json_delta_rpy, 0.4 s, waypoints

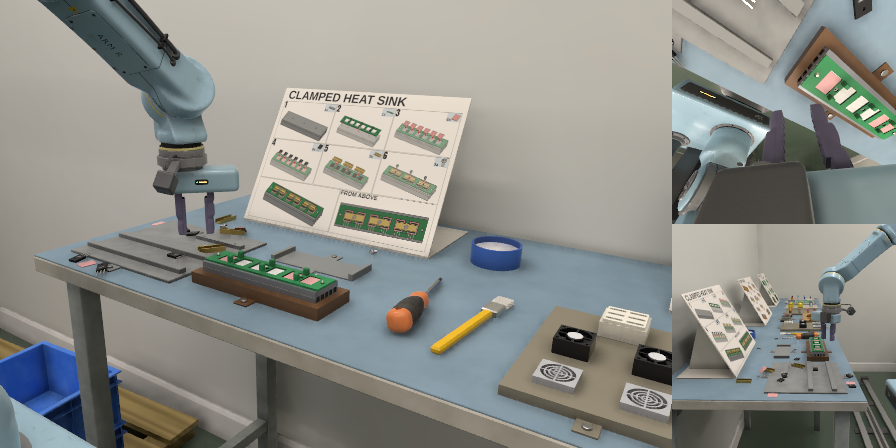R 415 -9 87, 0 -1 -100, 72 -70 0, 27. Base. Camera -156 -639 335, 81 52 -28, 54 -84 2

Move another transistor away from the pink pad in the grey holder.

{"arm": {"position": {"x": -19.3, "y": 104.6, "z": 0.0}, "rotation": {"roll": 0.4, "pitch": 0.2, "yaw": -28.1}}, "base": {"forward": 0.0, "left": -0.2, "turn_left": 0.0}}
